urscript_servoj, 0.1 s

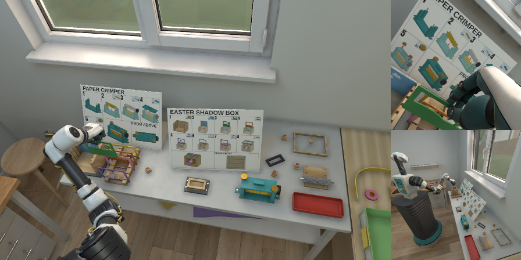R joints 38 9 90 -25 -98 43, 558 -387 238, 4 -7 -100, 55 -83 8, 0, tips 15 42 124, 23 54 126, 6 54 125, -10 40 59, -21 40 54. Torso joints 348. Base. Camera -317 -238 1202, 50 -39 -78, -68 -73 -7
servoj([0.6696, 0.1649, 1.5693, -0.4319, -1.7131, 0.7419])
rq_move(255)
set_thumb([0.015, 0.042, 0.124])
set_index([0.023, 0.054, 0.126])
set_middle([0.006, 0.054, 0.125])
set_ring([-0.010, 0.040, 0.059])
set_little([-0.021, 0.040, 0.054])
set_torso([0.348])
set_base([0.000, 0.000, 0.0000])

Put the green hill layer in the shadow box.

servoj([0.8012, 0.1138, 1.3202, -0.4834, -1.5974, 0.7856])
set_thumb([0.017, 0.056, 0.119])
set_index([0.022, 0.046, 0.123])
set_middle([0.006, 0.048, 0.122])
set_ring([-0.010, 0.041, 0.057])
set_little([-0.021, 0.040, 0.053])
set_base([0.000, 0.000, 0.0002])
